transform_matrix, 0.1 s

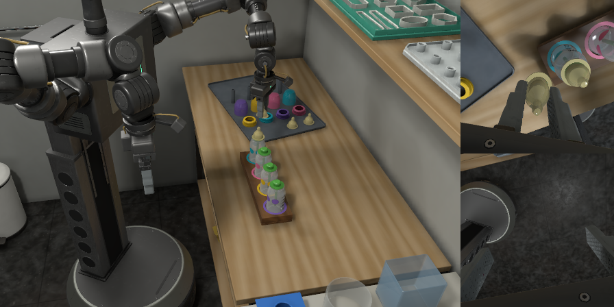R 394 -361 1179, 0 0 -100, 53 -85 0, 110. L 489 270 995, 0 0 -100, -13 -99 0, 25. Base. Camera 854 -1061 1855, -27 75 -61, 94 35 1
right matrix: 0.845 0.534 0.002 0.394 0.534 -0.845 0.005 -0.361 0.004 -0.003 -1.000 1.179; gripper: 0.110
left matrix: 0.991 -0.134 0.004 0.489 -0.134 -0.991 0.002 0.270 0.004 -0.002 -1.000 0.995; gripper: 0.025
base: 0.000 0.000 0.000

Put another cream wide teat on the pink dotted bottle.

right matrix: 0.845 0.534 0.002 0.394 0.534 -0.845 0.005 -0.361 0.005 -0.003 -1.000 1.180
left matrix: 0.992 -0.126 -0.005 0.508 -0.126 -0.992 -0.002 0.217 -0.004 0.002 -1.000 1.014; gripper: 0.022
